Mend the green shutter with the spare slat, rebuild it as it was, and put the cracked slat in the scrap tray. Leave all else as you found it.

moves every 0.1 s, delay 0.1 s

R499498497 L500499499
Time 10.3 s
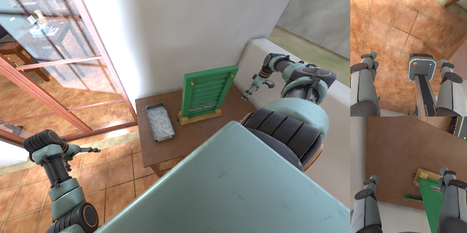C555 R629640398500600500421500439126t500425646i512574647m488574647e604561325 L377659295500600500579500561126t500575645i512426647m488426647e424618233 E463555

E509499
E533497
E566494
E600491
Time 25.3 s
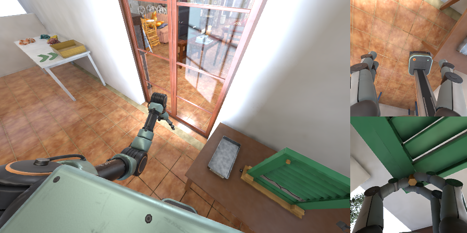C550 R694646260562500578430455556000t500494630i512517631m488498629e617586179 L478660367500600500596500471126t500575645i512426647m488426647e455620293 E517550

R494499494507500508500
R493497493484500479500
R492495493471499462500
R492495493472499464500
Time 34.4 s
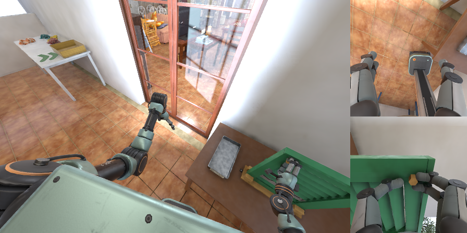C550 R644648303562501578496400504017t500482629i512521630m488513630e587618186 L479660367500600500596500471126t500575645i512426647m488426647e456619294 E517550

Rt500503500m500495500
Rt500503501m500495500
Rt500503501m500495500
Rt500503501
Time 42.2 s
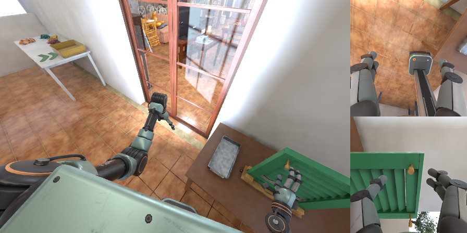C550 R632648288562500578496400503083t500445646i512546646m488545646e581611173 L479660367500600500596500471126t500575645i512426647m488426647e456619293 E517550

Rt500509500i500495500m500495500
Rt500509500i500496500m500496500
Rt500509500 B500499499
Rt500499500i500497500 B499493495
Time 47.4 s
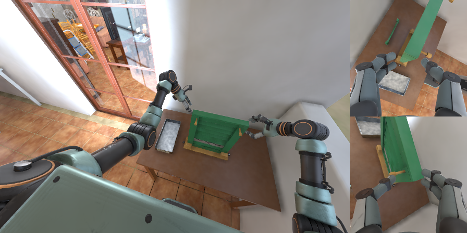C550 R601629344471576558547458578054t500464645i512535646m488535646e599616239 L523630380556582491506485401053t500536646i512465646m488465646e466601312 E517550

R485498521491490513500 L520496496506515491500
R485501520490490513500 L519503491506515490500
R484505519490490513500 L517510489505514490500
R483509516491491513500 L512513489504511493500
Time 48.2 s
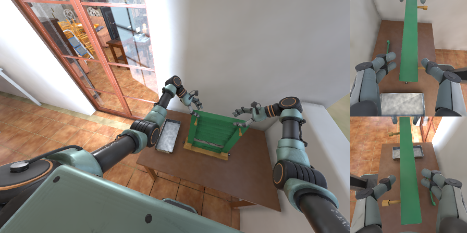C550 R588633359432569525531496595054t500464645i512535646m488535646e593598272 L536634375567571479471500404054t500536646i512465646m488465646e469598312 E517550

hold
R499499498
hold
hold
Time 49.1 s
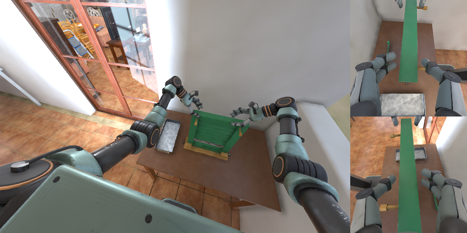C550 R587634360429567522530500596054t500464645i512535646m488535646e592595275 L537633375568571479471500404054t500536646i512465646m488465646e469599312 E517550

hold
hold
R493504500 L505504497
R487509501 L510510495
R482514502 L515515492
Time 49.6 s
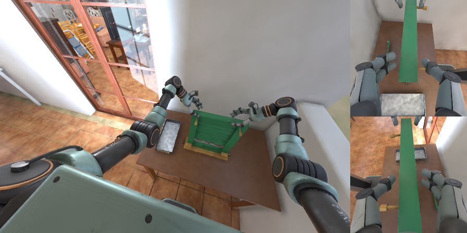C550 R586635360429567522530500595054t500464645i512535646m488535646e592595275 L537634375568571479471500404054t500536646i512465646m488465646e469599312 E517550

R481515503 L517517492
R482514503 L516516492
R486511502 L513512494
R488508501 L510509495500500500500
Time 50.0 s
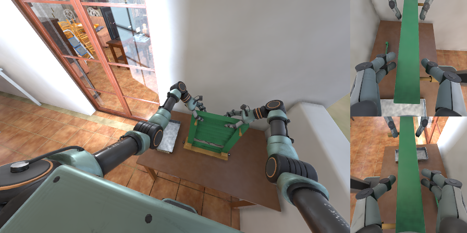C550 R579641362429567522530500596054t500464645i512535646m488535646e588598275 L544641372568571479470500404054t500536646i512465646m488465646e473598311 E517550

R491505500 L506506496
R495502499 L502503497
hold
hold
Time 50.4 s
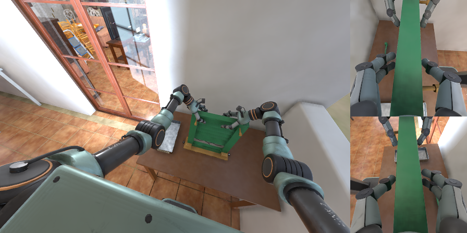C550 R576644362429567522530500596054t500464645i512535646m488535646e586598276 L547645371568571479470500404054t500536646i512465646m488465646e475597311 E517550

L499498498
hold
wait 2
R499498498 L499498497
hold
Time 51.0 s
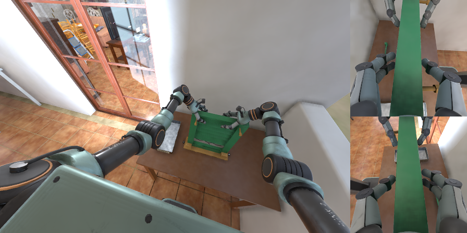C550 R576645362429567522530500596054t500464645i512535646m488535646e586598276 L547644371568571479470500404054t500536646i512465646m488465646e475597311 E517550

hold
hold
Rt500504500i500496500m500496500 L499499499t500496500i500504500m500504500
Rt500505500i500495500 Lt500495500i500505500m500505500
Rm500496500 Lt500495500i500505500m500505500
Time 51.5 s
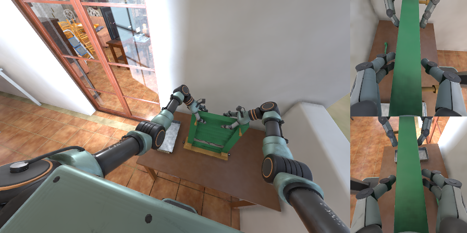C550 R576644362429567522530500596051t500465645i512533646m488533646e586599276 L548644371568571479470500404051t500534646i512467647m488467647e475597310 E517550

Rt500505500i500495500m500496500 Lt500495500i500505500m500505500
Rt500505500i500495500m500496500 Lt500495500i500505500m500505500
Rt500505500m500496500 Lt500495500i500505500m500505500
Rt500505500i500496500m500496500 Lt500494500i500505500m500505500
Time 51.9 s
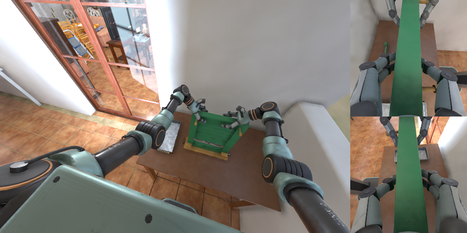C550 R576644362429567522530500595040t500471645i512528646m488529646e586599276 L548644371568571479470500404038t500528646i512473647m488473647e475597310 E517550

Rt500505500i500496500m500496500 Lt500494500i500505500m500505500
Rt500505500i500496500m500496500 Lt500495500i500505500m500505500
Rt500505500i500496500m500496500 Lt500495500i500505500m500505500
Rt500504500i500496500m500496500 Lt500495500i500505500m500505500
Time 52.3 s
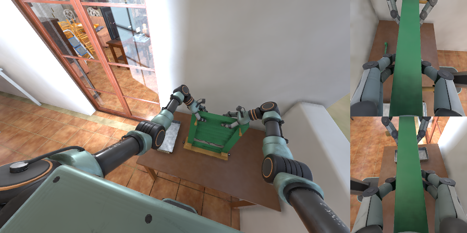C550 R576644362429567522530500595029t500477645i512523646m488524646e586599276 L548645371568571479470500404026t500522646i512478646m488478646e475597310 E517550

Rt500504500i500496500m500496500 Lt500495500i500505500m500505500
Rt500504500i500496500m500496500 Lt500495500i500505500m500505500
Rt500504500i500496500m500496500 Lt500495500i500501500m500501500
Rt500504500i500496500m500496500 Lt500496498i500503499m500503499
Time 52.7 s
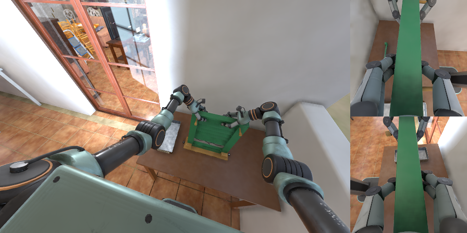C550 R576644362429567522530500596020t500482645i512519646m488520646e586598276 L548644371568571479471500404017t500517646i512482647m488482647e475597310 E517550

Rt500499500i500499500m500496500 Lt500488494i500510496m500510496
Rt500501500m500501500 Lt500481490i500516493m500516493
Rt500509497i500493498m500495498 Lt500479490i500518493m500518493
Rt500518492i500487495m500489495
Rt500522489i500483493m500484494
Ri500483493
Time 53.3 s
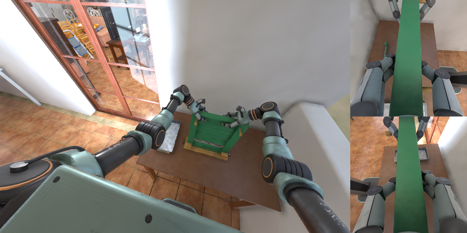C550 R576645362429567522530500596015t500485645i512517646m488517646e586599276 L548645371568571479471500404014t500515645i512483646m488483646e475597310 E517550

Rt500520490m500484494
R499497498 L498497498
R499494498 L498494498
R499490498 L498490498
R499487498 L498487498
R499485498 L498487497
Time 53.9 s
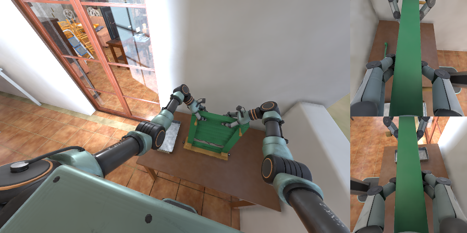C550 R575644362429567522530500595014t500485645i512517646m488517646e585599275 L547643371567571479471500404014t500515645i512483646m488483646e475598310 E517550

R500484498 L498487497
R500484498 L498487498
R499484498 L498487498
R499484498 L498486498
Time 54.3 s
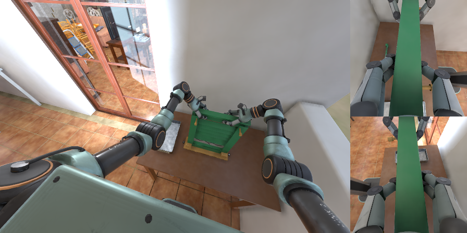C550 R576639362429567522530500595014t500485645i512517646m488517646e586599275 L547639371568571479471500404014t500515645i512483646m488483646e475598309 E517550

R499483497 L498484498
R499481498 L498482498
R499481498 L498481498
R499485497 L498485498
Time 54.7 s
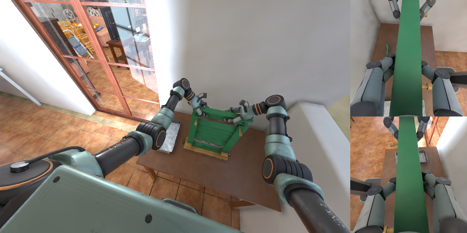C550 R575633362429567522530500595014t500485645i512517646m488517646e586599275 L547633371568571479471500404014t500515645i512483646m488483646e475597310 E517550

L498491498
R500496499
hold
hold
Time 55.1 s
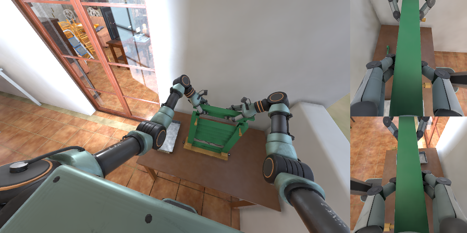C550 R576629362429567522530500595014t500485645i512517646m488517646e587598276 L547629371568571479471500404014t500515645i512483646m488483646e476597310 E517550

L499500498t500485493i500513495m500513495
L499500498t500495498i500504499m500504499
Lt500501500i500499500m500499500
Lt500502500i500498500m500498500
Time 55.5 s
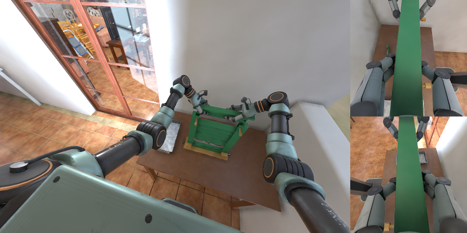C550 R576629362429567522530500595014t500485645i512517646m488517646e587598275 L548630371568571479471500404015t500515645i512483646m488483646e476597310 E517550

Lt500503500i500497500m500497500
Lt500504500i500496500m500496500
Lt500513500i500488500m500488500
Lt500517500i500485500m500485500
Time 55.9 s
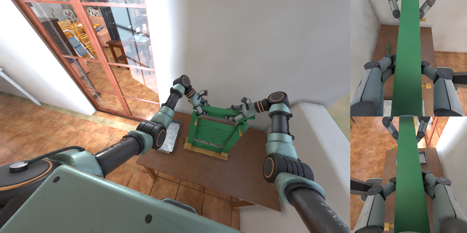C550 R576629362429567522530500595014t500485645i512517646m488517646e587598275 L548630371568571479470500404024t500520645i512479646m488479647e476597310 E517550

hold
hold
hold
L498498499
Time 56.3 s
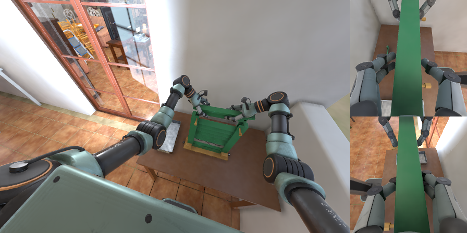C550 R576629362429567522530500595014t500485645i512517646m488517646e587598276 L548630371568571479470500404053t500535645i512466647m488466647e476597310 E517550

L494494500
L489488501
L482482503
L478477505
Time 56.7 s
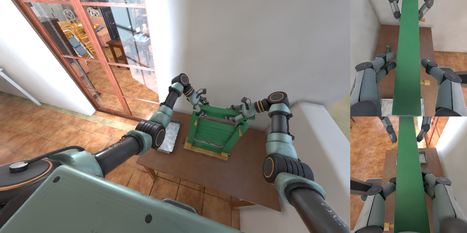C550 R576629362429567522530500596014t500485645i512517646m488517646e586598276 L545627372568571479471500404053t500536645i512465646m488465647e475597310 E517550

L476475506
R498498497 L476475505
R497498490 L481480503
R494499481 L487486502
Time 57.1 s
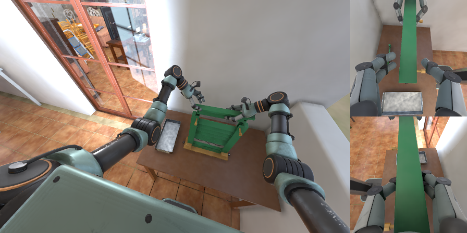C550 R576629362429567522530500596014t500485645i512517646m488517646e587598275 L536617375568571479471500404054t500536645i512465646m488465647e470596313 E517550

R492499472 L493492500
R491498467
R494493462500501501500 L499498498
R497488457500502501500
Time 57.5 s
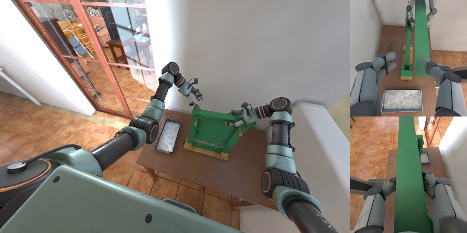C550 R573629351429567522530500595014t500485645i512517646m488517646e586608267 L533615375568571479470500404054t500536645i512465646m488465647e468596315 E517550

R504480456501503501500
R509473456501505501500
R513466459501507502500
R513464462501508502500
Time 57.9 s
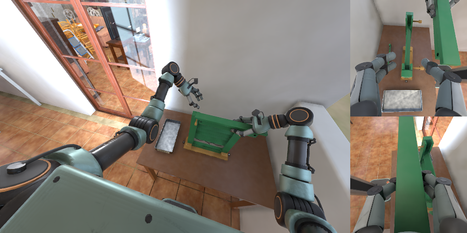C550 R575620333431567528536499593014t500485645i512517646m488517646e592615250 L533615375568571479470500404054t500536645i512465646m488465647e468595315 E517550

R514461464501508501500
R513460466501508501500
R511460469500508501500
R509460470500508501500
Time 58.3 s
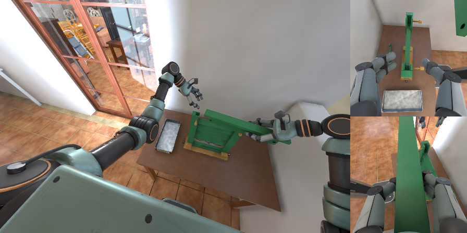C550 R581605319434566537547498588014t500485645i512517646m488517646e610609232 L533615376568571479470500404054t500536645i512465646m488465647e468595315 E517550

R507462474499508500500
R505463478499508500500
R503467482499507500500
R501474487499505500500
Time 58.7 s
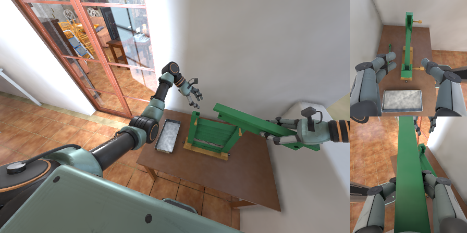C550 R584590310439566543557499582014t500485645i512517646m488517646e629587215 L533615376568571479470500404054t500536645i512465646m488465647e468595316 E517550

R500481491499503500500
hold
R499497498
hold
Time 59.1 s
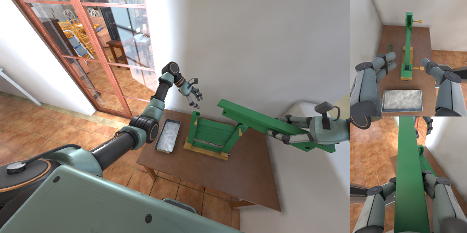C550 R584584308441567545561500580014t500485645i512517646m488517646e635569207 L533615376568571479470500404054t500536645i512465646m488465647e468595316 E517550

hold
hold
Rt500519491i500482493
R498498496
hold
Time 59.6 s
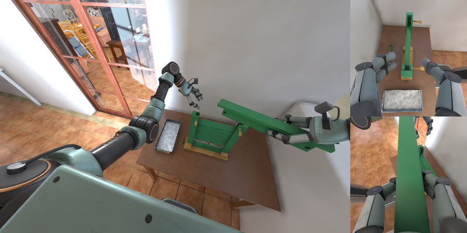C550 R584584308441567545560500580014t500485645i512517646m488517646e634570207 L533615376568571479470500404054t500536645i512465646m488465647e468595315 E517550

R499499497
hold
hold
hold
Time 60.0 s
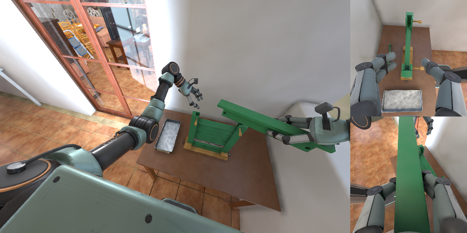C550 R584584307441567545560500580014t500485645i512517646m488517646e635568206 L533615376568571479470500404054t500536645i512465646m488465647e468595315 E517550

B503497494
B508492483
B514485470
B519479458
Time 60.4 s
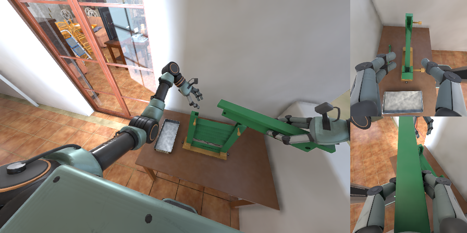C550 R585583307441567545560500580014t500485645i512517646m488517646e637568207 L534615376568570479471500404054t500536645i512465646m488465647e470595316 E517550

B525472446
B528468438
B531464430
B533461425
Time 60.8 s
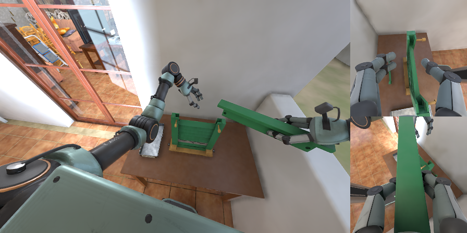C550 R585584307441567545560500580014t500485645i512517646m488517646e636568206 L534615376568570479470500404054t500536645i512465646m488465647e469595315 E517550

B534460422
B535459419
B534460421
B532462426
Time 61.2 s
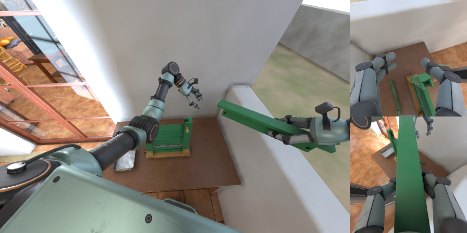C550 R584584307441567545560500580014t500485645i512517646m488517646e635567206 L533615375568571479470500404054t500536645i512465646m488465647e468595315 E517550

B529466434
B526470441
B522475450
B516482463
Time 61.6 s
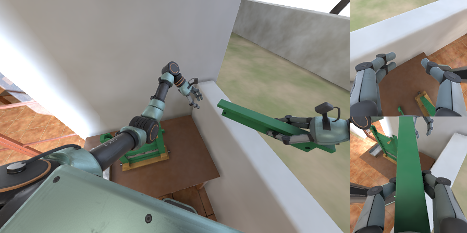C550 R584584307440567545560501580014t500485645i512517646m488517646e633567205 L533615375567571479470500405054t500536645i512465646m488465647e467595315 E517550

B510488476
B505495489
hold
hold
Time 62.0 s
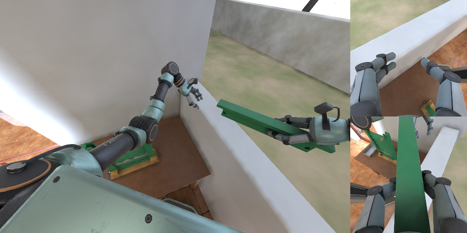C550 R583584307440567545560501580014t500485645i512517646m488517646e633567206 L532615375567571479470500404054t500536645i512465646m488465647e466596315 E517550

hold
hold
hold
hold
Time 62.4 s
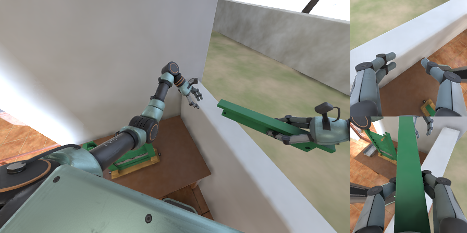C550 R584584307441567545560500580014t500485645i512517646m488517646e636568206 L534615376568570479471500404054t500536645i512465646m488465647e469595316 E517550

hold
hold
hold
hold
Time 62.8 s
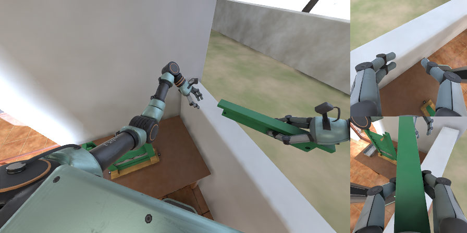C550 R584584307441567545560500580014t500485645i512517646m488517646e634568206 L533615376567571479470500404054t500536645i512465646m488465647e468595315 E517550

L490501497499499500500t500493500i500507500m500508500
L480505495498497501500t500488500i500512500m500512500
L465509493497494501500t500488500i500512500m500512500
L453511490496493502500t500498500i500502500m500502500
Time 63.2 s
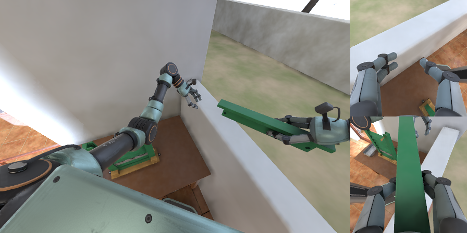C550 R584584307441567545560500580014t500485645i512517646m488517646e635568206 L530616375567571479472498404043t500530645i512470647m488471647e466598315 E517550

R497498497 L448512488496492502500t500491497i500507498m500507498
L446513487496492502500t500499500i500501500m500501500
L447513487495492503500t500490497i500508498m500508498
L447512486495492504500t500500502i500501501m500501501
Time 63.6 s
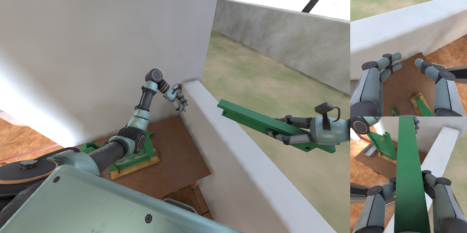C550 R584584307441567545560500580014t500485645i512517646m488517646e635567206 L510621371568572483484493402026t500521644i512478646m488478646e451608309 E517550

L449510486495493504500t500497500i500503500m500503500
L449509485494494505500t500490497i500508498m500508498
L448507484494494506500t500501501i500500501m500500501
L447507483493494507500i500498501m500498501
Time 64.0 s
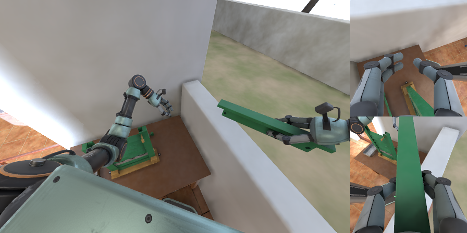C550 R584584307441567545560500580014t500485645i512517646m488517646e635567206 L489626366565575485495484401018t500517644i512482646m488482646e432613303 E517550

L447506483493494508500
L448506483493494508500
L447506482492495509500
L448507481492495509500t500501500m500499500
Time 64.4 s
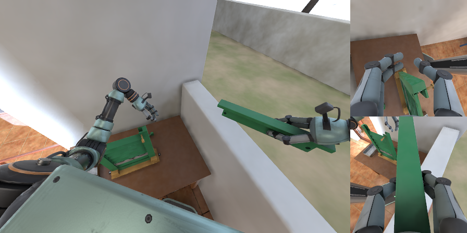C550 R584584307441567545560500580014t500485645i512517646m488517646e635567206 L467629359558580483506475403022t500520646i512480646m488481646e412610297 E517550

L449509481492495510500
L450511481491495510500
L451515480491495510500
Ri500481492 L454519480492494510500
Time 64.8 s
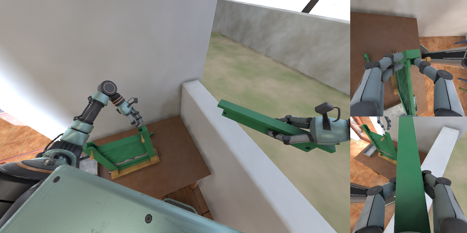C550 R585584307441567545560500580014t500485645i512517646m488517646e635567206 L446633352548585477518465408024t500521646i512480646m488480647e395602291 E517550

L456523479492494510500
L461522481493495509500
L470518485494497507500
L480512489496498505500
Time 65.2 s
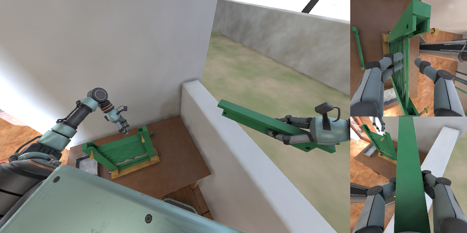C550 R585584307441567545560500580014t500485645i512517646m488517646e635567207 L427642344538588471530458414024t500521646i512480646m488480647e384595284 E517550

L491506494
hold
hold
L500499498
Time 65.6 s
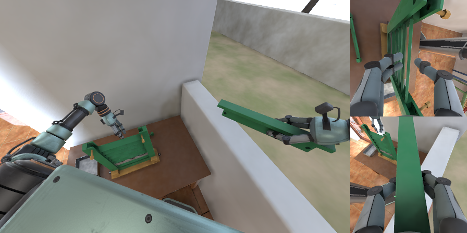C550 R585584307441567545560500580014t500485645i512517646m488517646e635568207 L422646341535588468534457416024t500521646i512480646m488480647e382594282 E517550

L500500498
L502504496500499500500
L504510494
L505513492
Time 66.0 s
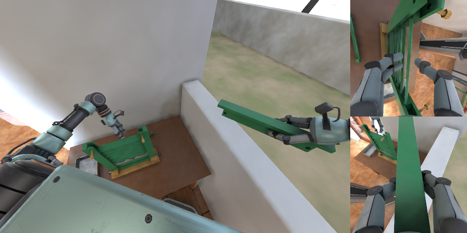C550 R585584307441567545560500580014t500485645i512517646m488517646e635567207 L422647340535588468534457417024t500521646i512480646m488480647e383594282 E517550

L505513491
L504512491
L503510493
hold
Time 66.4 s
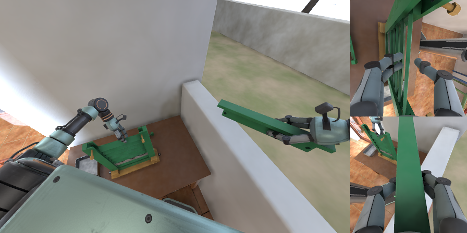C550 R585584307441567545560500580014t500485645i512517646m488517646e635567207 L424653337535588469534457417024t500521646i512480646m488480647e383597279 E517550

L500501498
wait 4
L500499499
hold
hold
hold
Lt500495500i500505500m500505500
hold
